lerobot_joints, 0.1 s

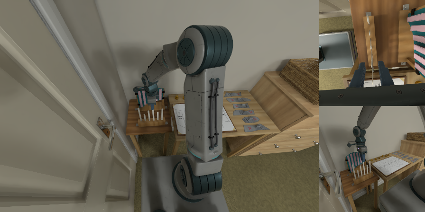R joints -4 26 20 115 -13 41 -58, 480 151 191, 0 0 -100, 100 0 0, 27. Torso joints 517. Camera -1 144 783, 63 -5 -78, -8 -100 0
{"j1.pos": -3.7, "j2.pos": 25.7, "j3.pos": 19.6, "j4.pos": 115.4, "j5.pos": -13.2, "j6.pos": 40.9, "j7.pos": -58.3, "grip.pos": 24, "t1.pos": 517.2}

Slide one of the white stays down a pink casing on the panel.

{"j1.pos": -3.6, "j2.pos": 25.5, "j3.pos": 19.7, "j4.pos": 115.7, "j5.pos": -13.1, "j6.pos": 40.9, "j7.pos": -58.3, "grip.pos": 0, "t1.pos": 517.2}
